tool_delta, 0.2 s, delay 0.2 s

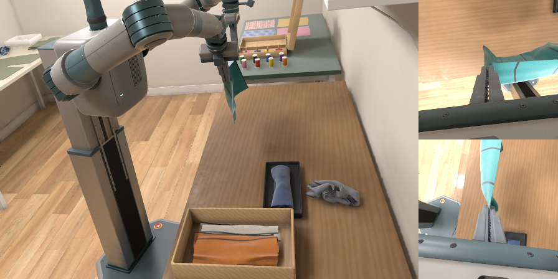R -8 534 1359, 8 87 49, 99 0 -17, 2. L 46 533 1659, 1 100 -2, -17 -2 -98, 3. Base. Camera 895, -7 50 86, 99 13 0

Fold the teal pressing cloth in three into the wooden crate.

R493504498500501500498 L504503500502499501497 B500499501
